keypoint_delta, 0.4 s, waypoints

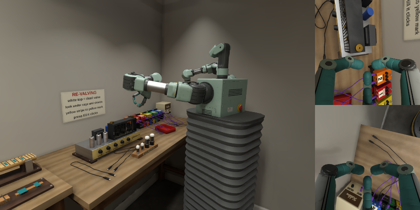R 333 210 1667, 25 94 24, -72 35 -60, 16, tips 0 -16 133, 13 8 132, -14 8 132. L -151 221 1226, -58 82 3, -82 -58 4, 19, tips 0 18 132, 16 -9 132, -15 -9 132. Base. Camera 482, 0 17 98, 100 -1 0

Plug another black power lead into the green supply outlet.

R501500498498504492505500496t500500500i500501500m499501501 L500500500496497500504503500t500500500i500500500m500500500
